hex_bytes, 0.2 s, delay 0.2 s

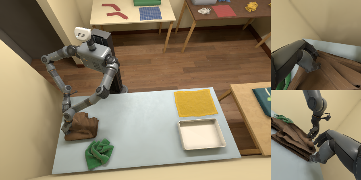R -678 1257 438, 6 76 -65, 8 -65 -76, 41, tips 17 18 123, 26 76 124, 6 76 125, -15 76 121. L -635 1260 249, -1 100 -1, 50 1 87, 25, tips 17 -26 123, 25 -68 124, 6 -68 125, -14 -66 121. Base. Camera 1329, 0 88 47, 100 0 0

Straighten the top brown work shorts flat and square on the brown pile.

80080080080080080092180080080080080080080080080080080080080180C7FB800800800D578017D37F97FD8217FA80081E7FB802820800800800800
